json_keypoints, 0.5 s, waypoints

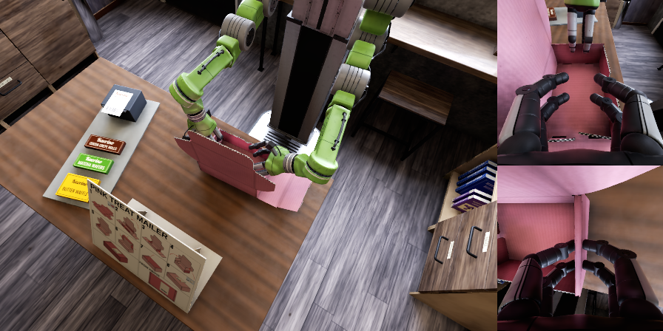R 536 -113 69, 2 22 -97, 9 -97 -22, 3, tips 18 -9 141, 18 10 141, -18 9 141, -18 -10 143. L 523 48 116, 3 -84 -54, -100 -5 1, 37, tips 18 28 146, 18 -25 146, -18 -25 146, -18 25 146. Base. Camera 899 242 880, -40 -21 -89, -52 85 3
{"right": {"points": [533.3, -139.9, 185.8, 534.6, -102.1, 71.3, 536.8, -124.4, 66.2], "thumb": [18.5, -9.3, 140.8], "index": [18.4, 9.7, 140.6], "middle": [-18.4, 8.8, 140.9], "ring": [-18.4, -9.9, 142.8]}, "left": {"points": [519.1, 149.1, 180.1, 495.0, 46.7, 115.7, 551.5, 49.3, 115.3], "thumb": [18.2, 27.7, 146.1], "index": [18.4, -24.9, 145.9], "middle": [-18.4, -25.2, 145.9], "ring": [-18.4, 24.7, 145.8]}, "base": [0.0, 0.0, 0.000]}

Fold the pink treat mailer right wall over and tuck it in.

{"right": {"points": [533.2, -140.1, 186.0, 534.8, -103.4, 71.3, 536.7, -122.8, 66.9], "thumb": [18.4, 8.6, 129.8], "index": [18.4, -16.9, 124.3], "middle": [-18.4, -16.8, 125.4], "ring": [-18.4, 19.1, 123.8]}, "left": {"points": [524.7, 107.1, 158.8, 501.4, 5.7, 92.0, 561.0, 9.8, 91.8], "thumb": [18.2, 28.0, 146.3], "index": [18.4, -28.2, 146.5], "middle": [-18.4, -28.4, 146.2], "ring": [-18.4, 27.5, 146.1]}, "base": [-0.2, 0.0, 0.000]}
